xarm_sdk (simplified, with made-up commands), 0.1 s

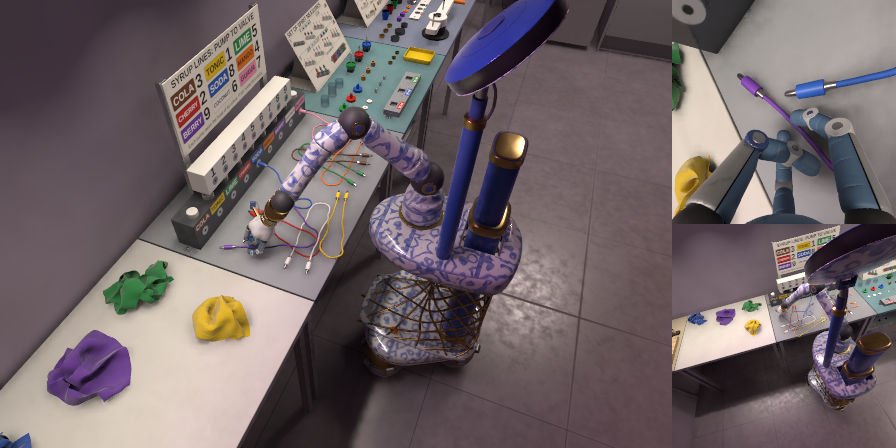R 566 352 869, 49 23 -84, -76 -36 -54, 26, tips 0 28 102, 15 8 147, -15 8 146. Base. Camera -143 1226 2169, 27 -62 -74, -92 -39 -1
arm.set_servo_cartesian([566.3, 351.7, 868.9, -147.0, -0.1, -65.0])
arm.set_gripper_position(154)
arm.move_thumb(0.0, 28.1, 102.2)
arm.move_index(15.2, 8.2, 146.7)
arm.move_middle(-15.0, 8.4, 146.0)
base.move(0.0, 0.0, 0.0)

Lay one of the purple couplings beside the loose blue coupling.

arm.set_servo_cartesian([566.2, 351.5, 879.5, -147.0, -0.1, -65.0])
arm.set_gripper_position(153)
arm.move_thumb(0.0, 27.9, 101.9)
arm.move_index(14.3, 8.2, 147.1)
arm.move_middle(-15.1, 8.7, 145.9)
base.move(-0.1, 0.0, 0.0)
